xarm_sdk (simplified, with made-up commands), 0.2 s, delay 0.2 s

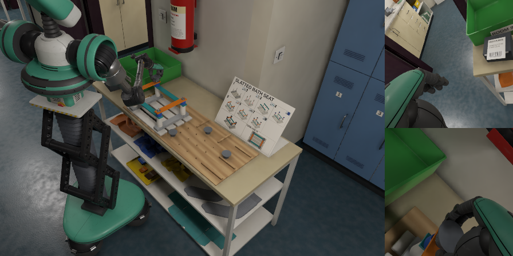R 560 -186 173, 5 -3 -100, 95 -31 6, 33, tips 15 22 124, 24 71 126, 6 68 125, -10 42 56, -22 42 51. L 329 378 331, 0 0 -100, -100 -1 0, 96, tips 15 12 123, 21 -106 124, 4 -106 125, -13 -107 122, -28 -104 102. Base. Camera -978 -984 1220, 72 26 -65, 35 -94 2
right.set_servo_cartesian([560.2, -185.8, 173.3, 176.7, 1.0, 71.8])
right.set_gripper_position(289)
right.move_thumb(14.9, 21.9, 123.9)
right.move_index(23.9, 71.2, 126.1)
right.move_middle(6.5, 68.0, 124.6)
right.move_ring(-10.3, 42.2, 56.1)
right.move_little(-21.8, 41.7, 50.7)
left.set_servo_cartesian([328.9, 378.5, 330.9, 179.7, -0.2, -89.5])
left.set_gripper_position(850)
left.move_thumb(15.1, 12.0, 123.1)
left.move_index(21.1, -105.7, 124.2)
left.move_middle(4.0, -106.2, 125.3)
left.move_ring(-12.5, -106.9, 121.5)
left.move_little(-28.1, -104.4, 102.2)
base.move(0.0, 0.0, 0.0)

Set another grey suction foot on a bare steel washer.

right.set_servo_cartesian([560.2, -185.8, 173.5, 176.7, 1.0, 71.9])
right.set_gripper_position(553)
right.move_thumb(14.8, 8.1, 124.0)
right.move_index(22.9, 86.0, 125.1)
right.move_middle(6.5, 85.4, 124.6)
right.move_ring(-9.3, 39.1, 61.7)
right.move_little(-20.9, 39.4, 57.3)
left.set_servo_cartesian([328.8, 378.6, 330.9, 179.7, -0.2, -89.5])
